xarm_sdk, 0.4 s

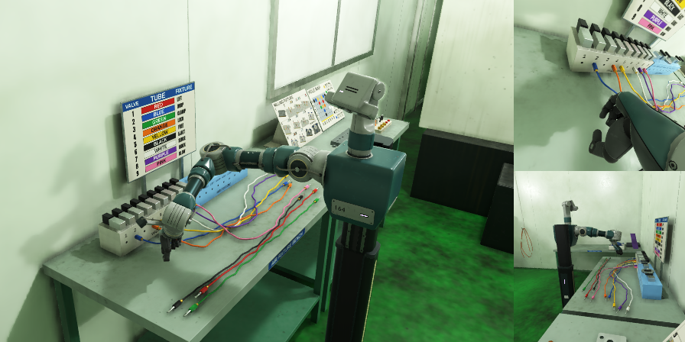R 357 -519 75, 15 0 -99, -68 -72 -10, 13, tips 17 27 107, 17 66 108, 6 44 74, -10 41 65, -21 39 59. Base. Camera 1305 349 979, -79 -44 -42, -50 86 4
arm.set_servo_cartesian([356.7, -518.6, 75.2, -174.1, -6.2, -44.0])
arm.set_gripper_position(111)
arm.move_thumb(16.8, 27.3, 106.8)
arm.move_index(17.3, 66.1, 108.2)
arm.move_middle(6.4, 43.7, 73.7)
arm.move_ring(-10.3, 41.1, 64.6)
arm.move_little(-21.2, 38.9, 59.1)
base.move(0.0, 0.0, 0.0)

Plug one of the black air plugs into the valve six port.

arm.set_servo_cartesian([402.9, -434.8, 62.1, -172.2, -5.5, -21.0])
arm.set_gripper_position(114)
arm.move_thumb(16.8, 27.4, 106.8)
arm.move_index(17.0, 66.6, 108.0)
arm.move_middle(6.3, 43.6, 73.8)
arm.move_ring(-10.4, 40.1, 65.5)
arm.move_little(-20.6, 39.1, 59.3)
base.move(-0.1, 0.0, 0.0)
